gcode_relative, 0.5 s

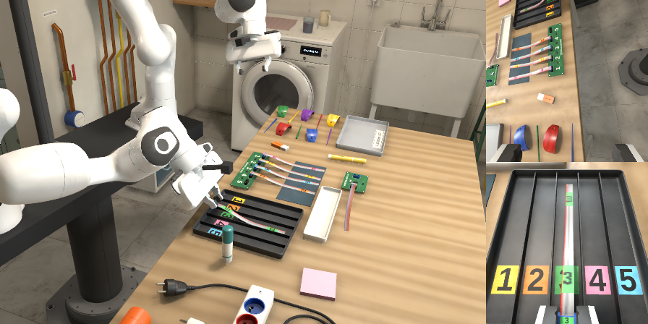R 594 -56 46, 62 10 -78, 16 -99 0, 16. L 413 436 233, 32 -51 -80, -95 -12 -30, 80. Camera 1141 -875 747, -43 75 -51, 86 52 4

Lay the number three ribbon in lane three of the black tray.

T1 G91 G1 X-0.5 Y0.1 Z-13.3 A0.0 B0.0 C0.0 S31.3
T2 G91 G1 X-0.1 Y0.1 Z0.0
